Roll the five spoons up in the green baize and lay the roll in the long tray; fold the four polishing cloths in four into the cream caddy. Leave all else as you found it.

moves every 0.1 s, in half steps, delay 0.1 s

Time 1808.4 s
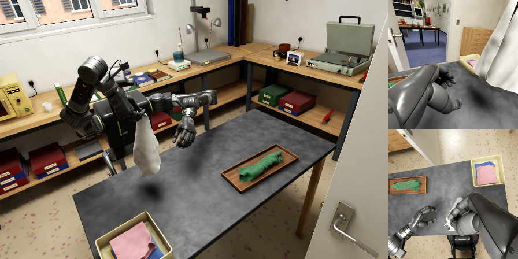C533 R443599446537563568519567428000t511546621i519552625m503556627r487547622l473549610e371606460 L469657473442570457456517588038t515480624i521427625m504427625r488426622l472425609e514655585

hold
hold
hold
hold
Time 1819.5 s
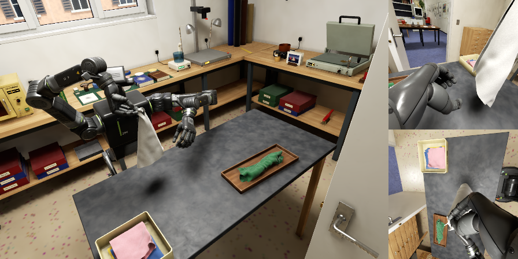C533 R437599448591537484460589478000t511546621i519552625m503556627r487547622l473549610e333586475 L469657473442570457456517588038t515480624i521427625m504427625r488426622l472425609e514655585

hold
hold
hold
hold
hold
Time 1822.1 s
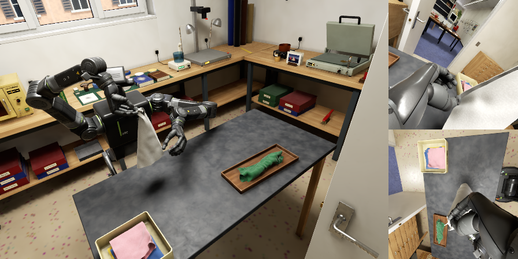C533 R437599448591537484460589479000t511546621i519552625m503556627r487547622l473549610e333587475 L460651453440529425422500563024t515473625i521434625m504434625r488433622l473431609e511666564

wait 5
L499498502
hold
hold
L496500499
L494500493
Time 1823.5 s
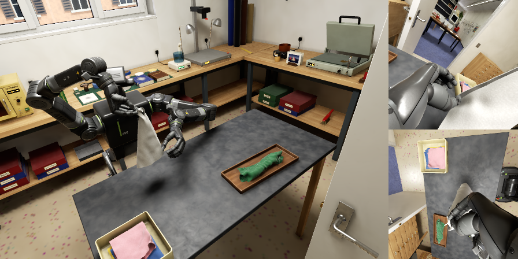C533 R437599448591537484460589478000t511546621i519552625m503556627r487547622l473549610e333587475 L459652450441527424421500562024t515473625i521434625m504434625r488433622l473431609e510668562

L486500482
L487500484
L488500487
L491500490
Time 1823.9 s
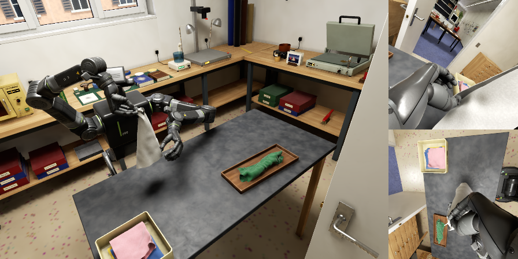C533 R437599448591537484460589479000t511546621i519552625m503556627r487547622l473549610e333587475 L456652447440527424421500562024t515473625i521434625m504434625r488433622l473431609e508669557

hold
hold
hold
hold
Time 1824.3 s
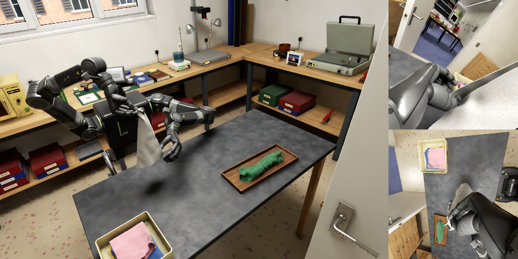C533 R437599448591537484460589478000t511546621i519552625m503556627r487547622l473549610e333587475 L455653445441527424421500562024t515473625i521434625m504434625r488433622l473431609e508669555

hold
hold
hold
L500496504t500497500i500501500m500503500r500504500l500503500
L502494507t500494500i500504500m500505500r500506500l500505500
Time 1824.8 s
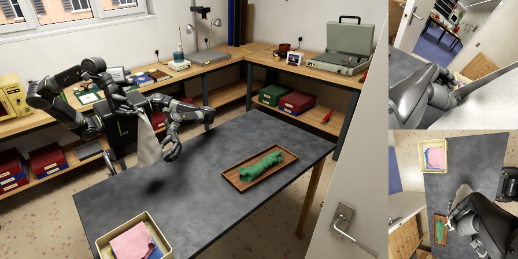C533 R437599448591537484460589478000t511546621i519552625m503556627r487547622l473549610e333587475 L455653445441527424421500562024t515473625i521434625m504434625r488433622l473431609e508669555

Lr500506500
L499496504t500495500i500504500m500505500r500506500l500505500
Lt500495500i500504500m500505500r500506500l500505500
Lt500495500i500504500m500505500r500506499l500505500
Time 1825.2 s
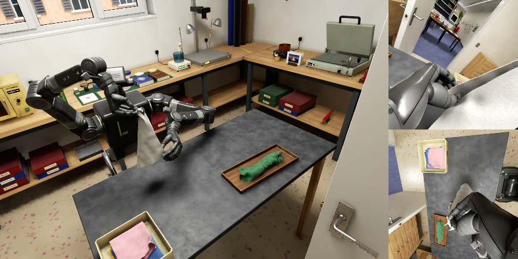C533 R437599448591537484460589478000t511546621i519552625m503556627r487547622l473549610e333587475 L456652446441527424421500562013t515466625i521438625m504440625r488440622l473437609e508669556

Lt500495500i500504500m500505500r500506499l500505500
Lt500495500i500504500m500505500r500506500l500505500
Lt500495500i500504500m500505500l500505500
Lt500494500i500504500m500505500r500505500l500505500
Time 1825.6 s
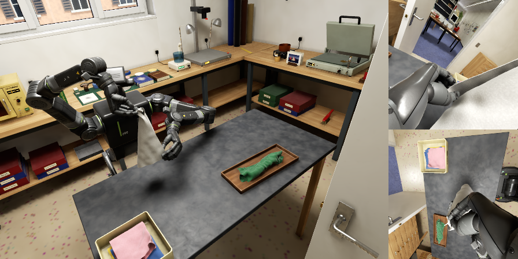C533 R437599448591537484460589479000t511546621i519552625m503556627r487547622l473549610e333587475 L456652446441527424421500562000t515460625i521443625m504447626r488448622l472444609e508669556

Lt500494500i500504500m500505500r500505500l500505500
Lt500494499i500505500m500506499l500505500
Lt500494499i500506500
Lt500497499i500507499
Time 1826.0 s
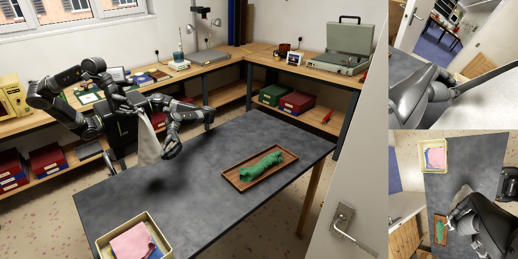C533 R437599448591537484460589478000t511546621i519552625m503556627r487547622l473549610e333587475 L456652446441527424421500562000t515459626i521445626m504449627r488453622l472449609e508669556

Li500508498
Lt501480493i499510496m501506497
Lt503466486i498515493m501509495
Lt504456479i497520490m501512494
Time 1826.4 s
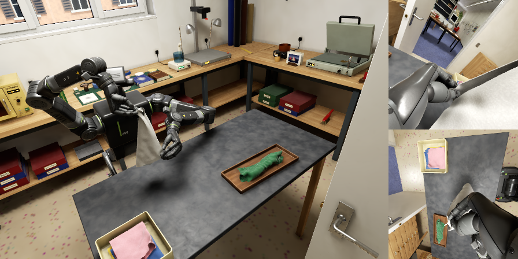C533 R437599448591537484460589478000t511546621i519552625m503556627r487547622l473549610e333587475 L456652446441527424421500562000t516459626i521447626m504451626r488453622l472451609e508669556

hold
hold
hold
Lm501511493
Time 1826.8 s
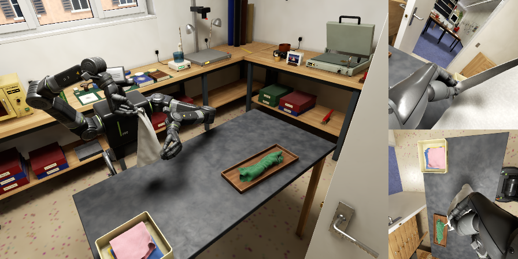C533 R437599448591537484460589478000t511546621i519552625m503556627r487547622l473549610e333587475 L456652446441527424421500562000t516455625i523446626m504451626r488453622l472451609e508669556

hold
hold
hold
hold
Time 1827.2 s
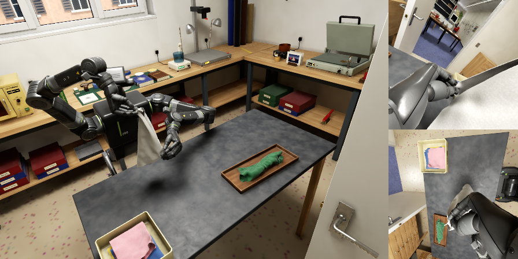C533 R437599448591537484460589478000t511546621i519552625m503556627r487547622l473549610e333587475 L456652446441527424421500562000t516454625i523446627m503455624r488453622l472451609e508669556

Lm502507496
hold
hold
hold
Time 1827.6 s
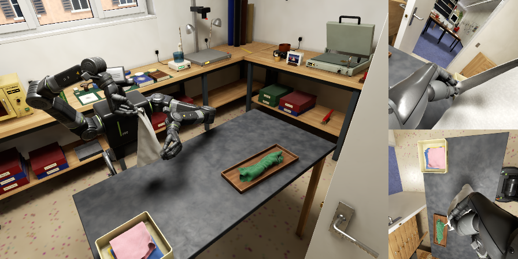C533 R437599448591537484460589478000t511546621i519552625m503556627r487547622l473549610e333587475 L456652446441527424421500562000t516454625i523446627m503455624r488453622l472451609e508669556

hold
hold
hold
hold
hold
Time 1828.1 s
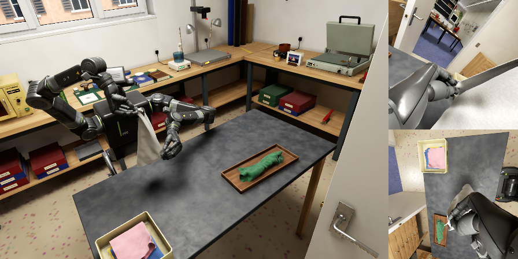C533 R437599448591537484460589478000t511546621i519552625m503556627r487547622l473549610e333587475 L456652446441527424421500562000t516454625i523446627m503455624r488453622l472451609e508669556

hold
hold
L499498504
R497498501500496500500 L500498504501500498500
R497500503500492500500 L502498507503500497500
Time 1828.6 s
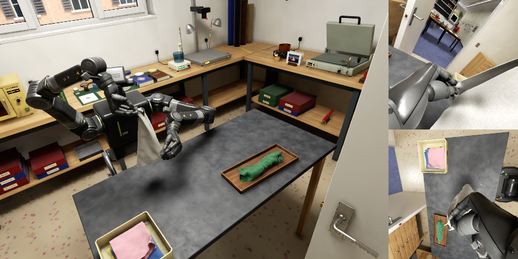C533 R437599448592537485460589478000t511546621i519552625m503556627r487547622l473549610e333587475 L456652446441528424421500562000t516454625i523446627m503455624r488453622l472451609e508669556

R495502502499484502500e496518471 L504496512504502495500
R493504502499476502500e495528457 L507496520507502494500
R491506501499470502500e496536449 L510496523508502490500
R489508500497466501500e498540450 L512494526511502489500
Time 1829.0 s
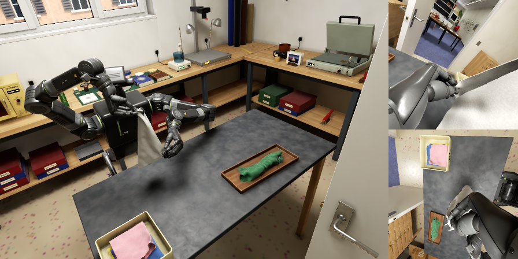C533 R436600448592538496462589473000t511546621i519552625m503556627r487547622l473549610e332590471 L457652449441532426422501562000t516454625i523446627m503455624r488453622l472451609e509666558

R489508500497464503500e501540453 L513492528511504489500e511466528
R491508501497462503500 L513492528511504489500
R492506503497462503500t508526486 L513492528511502489500
R492508505494462504500 L509492527511502489500
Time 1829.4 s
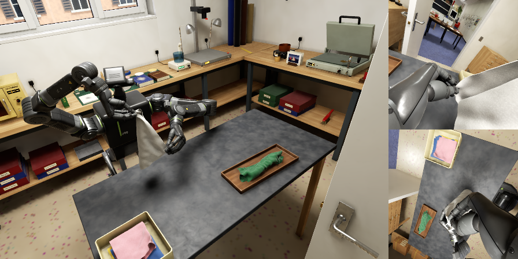C533 R434602449589540520469587462000t511546621i519552625m503556627r487547622l473549610e332598461 L460652454443543430423502564000t516453625i523445627m503455624r488453622l472451609e511659564

R493506506494462504500 L509490527511502489500
R494506504492464503500 L509490527511504489500
R494508504492464503500 L510490525509504488500
R494508504490464503500 L508490524509504488500
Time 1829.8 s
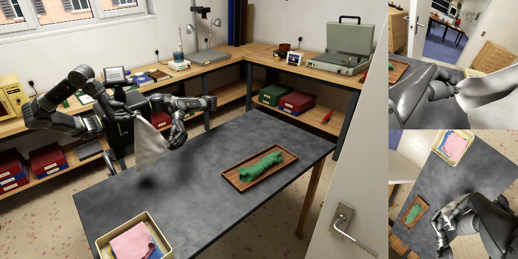C533 R433604450580544540478584451000t511547621i519552625m503556627r487547622l473549610e334602457 L462650459445552435425504566000t516453625i523445627m503455624r488453622l472451609e512655568

R494506504490464505500 L508488524509502488500
R493506506488464504500e515504493 L507488526511502489500
R495506507485466505500e514502497 L505488526511502489500
R495506507485466505500e514502497 L506488524511502489500
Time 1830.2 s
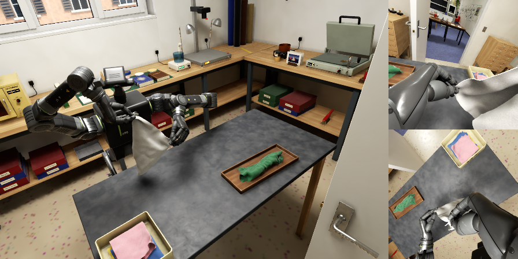C533 R432606451569549553488580441000t511547621i519552625m503557627r487547622l473549610e335603456 L464649464448559438426505567000t516453625i523445627m503456624r488453622l472451609e513652570

R495506507483466504500e516502497 L506488524509502488500
R495506507484466503500 L506486524509502488500
R495506509482466502500 L506486524509502488500
R493504508482468502500 L503484525509502488500
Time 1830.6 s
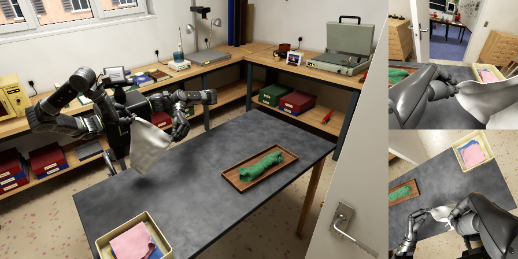C533 R430608453552558562502572431000t511547621i519552625m503557627r487547622l473549610e338604455 L466647469453567443428507569000t516452624i523445627m503456624r488453622l472451609e513648573

R493506508480470503500 L503486525511502487500
R495506509478470502500 L503484525511504487500
R494508511476470502500 L503484525511504487500e496472509
R494508511476470502500 L503482527509502486500e496474509
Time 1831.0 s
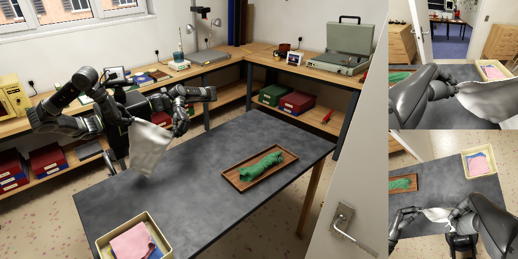C533 R429610454540567562514563423000t511547621i519552625m503557627r487547622l473549610e340604454 L467645473457574449430508571000t516452624i523444627m503456624r488453622l472451609e512645574

R491508512476472502500 L503482527509502486500t503465481e496478505
R491506512474472501500 L501480526509502486500e497480503
R491508512474472501500 L501480526512502485500
R491506512472474500500 L499478525512502485500
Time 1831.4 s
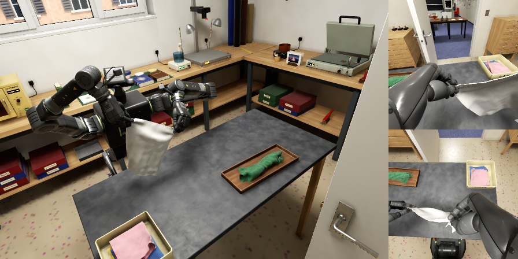C533 R427612456527578557529549418000t511548621i519552625m503557627r487547622l473549610e339604455 L468642478464581454431510572000t517452624i524444627m503456624r488453622l472451609e512640576

R491508514472476500500e486496503 L496478526510502485500
R489508513472476500500e483494504 L496476526511502483500
R488510515470478499500 L494474528511502483500
R488510515468480499500 L495474526513502483500
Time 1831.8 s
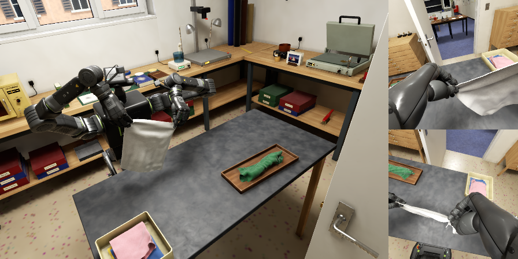C533 R426615458518588545543534416000t511548621i519552625m503557627r487547622l473549610e337603455 L468638484472588461433512574000t517452624i524444627m503457623r488453622l472451609e511635576

R488510515466482500500 L495474526513502482500
R488510515466484500500 L492472527513502482500
R487512517466486500500 L489470528512502479500
R485512518467486498500 L488468527512502479500
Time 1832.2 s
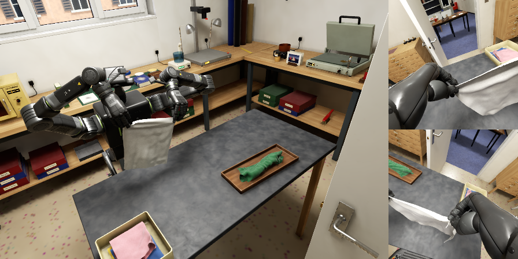C533 R424618460514596525553514417000t511548621i519552625m503557627r487547622l473549610e333603456 L468634489483593469436513576000t517451624i524444627m503457623r488453622l472451609e508629574

R484514520465488497500 L486466527515502478500
R482516519464490499500 L482464525515502478500
R483514517467494498500e488506498 L480466525513500477500
R486512514471496498500 L483468522511500481500e475452499
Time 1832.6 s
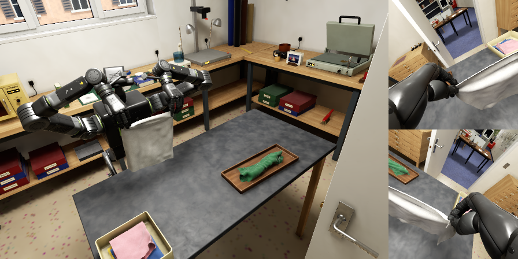C533 R421621463514599500560492421000t511548621i519552625m503557627r487547622l473549610e328603457 L465626495499598478439516578000t517451624i524444627m503457623r488453622l472451609e504619571

R489510511479498499500 L487476517510500485500e478458509
R491506507487500501500 L493484512506500489500e482468513
L497492507
hold
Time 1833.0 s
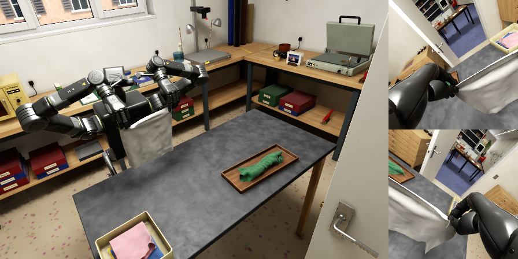C533 R420623464515598490561483423000t511548621i519552625m503557627r487547622l473549610e328603457 L463623497506598483441517579000t517451624i524443627m504457623r488453622l472451609e500613572

R496500499500500500500 L501498503
hold
hold
hold
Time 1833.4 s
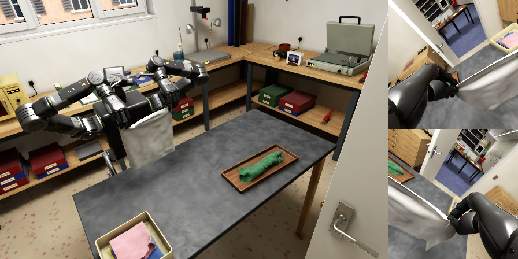C533 R420623464515598490561482423000t511548621i519552625m503557627r487547622l473549610e327603457 L463623497506598483441517579000t517451624i524443627m504457623r488453622l472451609e500612572

hold
hold
hold
hold
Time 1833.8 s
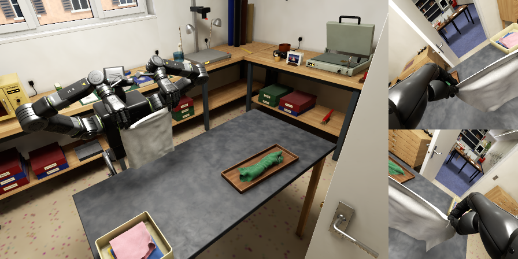C533 R420623464515598490561482423000t511548621i519552625m503557627r487547622l473549610e327603457 L463623497506598483441517579000t517451624i524443627m504457623r488453622l472451609e500612572

hold
hold
hold
hold
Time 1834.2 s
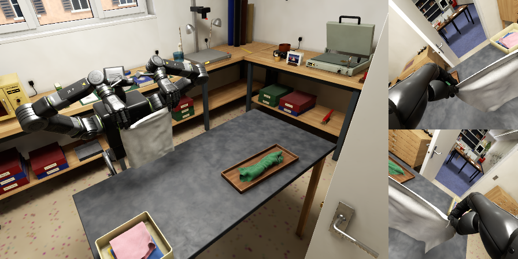C533 R420623464515598490561482423000t511548621i519552625m503557627r487547622l473549610e327603457 L463623497506598483441517579000t517451624i524443627m504457623r488453622l472451609e500612572

hold
hold
hold
hold
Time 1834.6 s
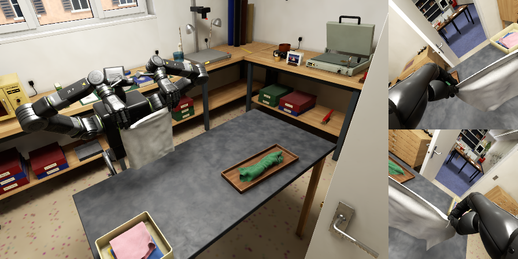C533 R420623464515598490561482423000t511548621i519552625m503557627r487547622l473549610e327603457 L463623497506598483441517579000t517451624i524443627m504457623r488453622l472451609e500612572

hold
hold
hold
hold
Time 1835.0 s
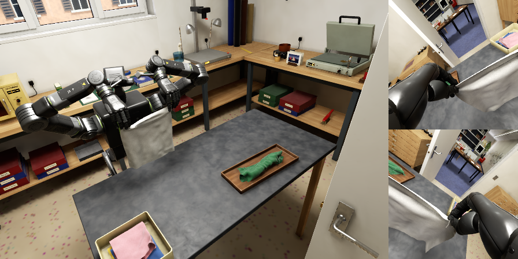C533 R420623464515598490561482423000t511548621i519552625m503557627r487547622l473549610e327603457 L463623497506598483441517579000t517451624i524443627m504457623r488453622l472451609e500612572

hold
hold
R496502500 L500502504500500500500
R495506502501502503500 L500506506502500501500
R493514506503504503500 L497514507503500503500
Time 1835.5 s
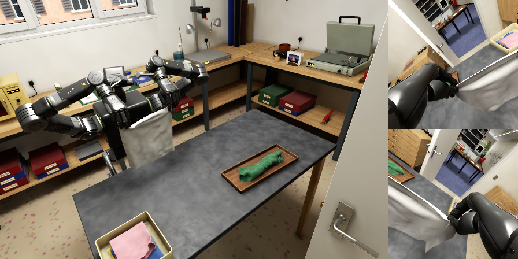C533 R419623464515598490561483423000t511548621i519552625m503557627r487547622l473549610e327603457 L463624497506598483441517579000t517451624i524443627m504457623r488453622l472451609e500612572

R491522507504504506500 L496520511505500504500
R489530511506502507500 L493528512507500505500
R489532513508502507500 L492532514507500505500
R489534513508504507500 L491534514507498505500
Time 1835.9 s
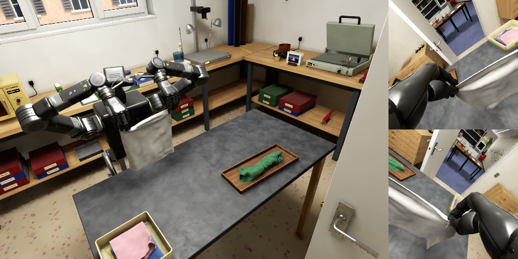C533 R419627466513599492561486422000t511548621i519552625m503557627r487547622l473549610e327604456 L462627499504599486441514580000t517451624i524443627m504457623r488453622l472451609e501614572

R489534513508504507500 L490534515506498507500
R489536513508502507500 L492534516508500507500
R491534512508502507500 L493534512508500507500
R495534507508502507500 L498534506507500505500
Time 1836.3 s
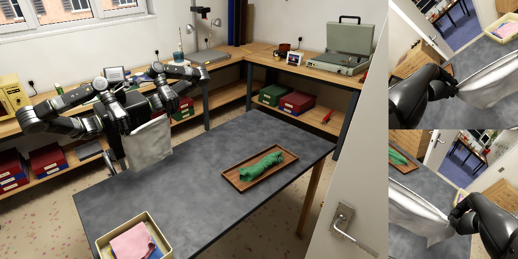C533 R417635469508600498560493421000t511548621i519552625m503557627r487547622l473549610e328605455 L460635502500600491440507580000t517451624i524443627m504457623r488453622l472451609e503617572

R500534500506502507500 L500534500507500505500
R503534493507502505500e504510491 L507534494507500505500
R508534486507502505500e507510492 L511534489507500505500
R509534482506502507500e509512488 L512534485507500505500
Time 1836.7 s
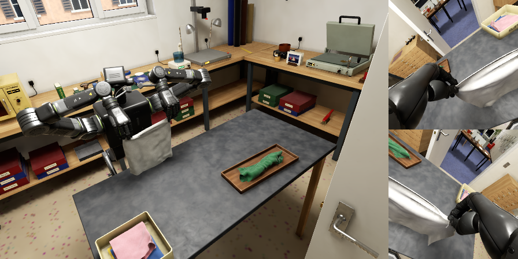C533 R417641469505600501560498420000t511548621i519552625m503557627r487547622l473549610e329607453 L460641501497600496440502580000t517451624i524443627m504457623r488453622l472451609e504619572

R511534483506500507500e513514488 L513534483507500505500
R511532481507500505500 L515532482504498506500
R512532479507502505500 L515534482504498506500
R515532478507502505500 L516532480505500504500e506514496
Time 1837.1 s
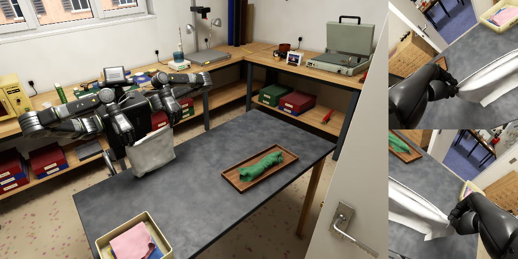C533 R419648466502600505560503420000t511548621i519552625m503557627r487547622l473549610e331609451 L462648498494600500440496580000t517451624i524443627m504457623r488453622l472451609e505623570

R515532476506502507500 L519532479505500504500
R516532474506500507500 L519530477505500504500
R516532474505500504500 L520532475505500504500
R519530473505502504500 L521530474505500504500
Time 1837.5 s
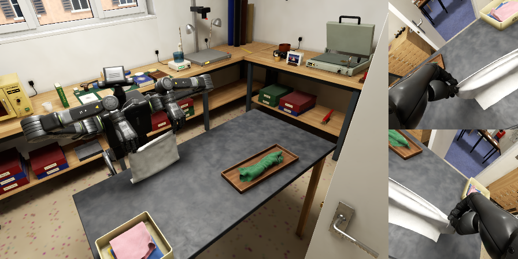C533 R422654461499600510560508420000t511548621i519552625m503557627r487547622l473549610e334612449 L465654494491600504440492580000t517451624i524443627m504457623r488453622l472451609e506626569

R517530472507502505500 L521532474507500505500
R517530472506500507500 L523532474507500505500
R517530472507500505500 L521532474505500504500
R519532473507502505500 L520530475505500504500
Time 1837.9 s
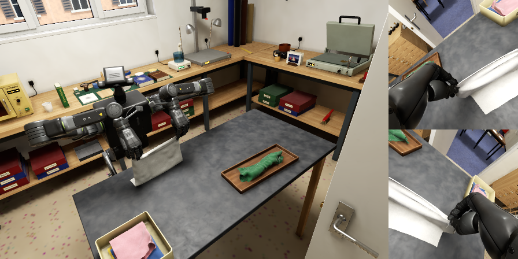C533 R427661456496599514559514421000t511548621i519552625m503557627r487547622l473549610e338617446 L470661488488599508441486580000t517451624i524443627m504457623r488453622l472451609e507630565

R519532473507502505500 L522530476505498504500
R519530471504500506500 L523530474505498504500
R518528470504500506500 L523530474505500504500
R518528470506502507500e523510496 L521530474505500504500
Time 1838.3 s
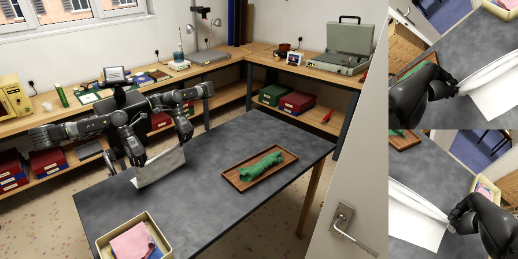C533 R431667450493598518559519421000t511548621i519552625m503557627r487547622l473549610e342620444 L474667483485598512441481579000t517451624i524443627m504457623r488453622l472451609e507634562

R518530470507502505500 L521530474507500505500
R519530471507502505500 L523530474507500505500
R519530471507500505500 L523530472507498505500e497510484
R518530470506500507500 L523528472505498504500
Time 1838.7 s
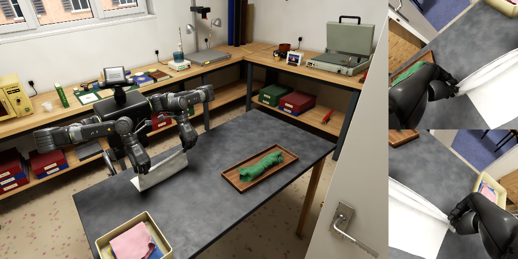C533 R434672446490597522558523422000t511548621i519552625m503557627r487547622l473549610e345622443 L477672478482597516442476578000t517451624i524443627m504457623r488453622l472451609e507636559

R518528470504502506500 L523528474505500504500
R518530470506502507500 L521530474504500506500
R519530471507502505500 L523530474505500504500
R518530468507500505500 L523530472507498505500
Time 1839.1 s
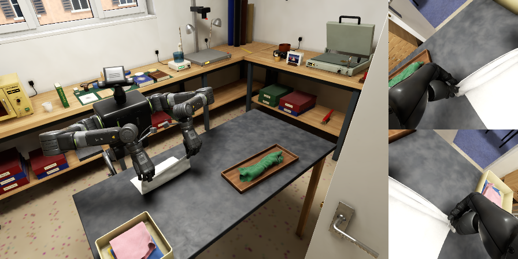C533 R438678440487596526557529423000t511548621i519552625m503557627r487547622l473549610e350626442 L481677473479596520443471577000t517451624i524443627m504457623r488453622l472451609e506639555

R518528470507500505500 L523530472507498505500
R518528470506502507500 L523528472507500505500
R519528471506502507500 L523530474507500505500
R519528471506502507500 L523528474507500505500
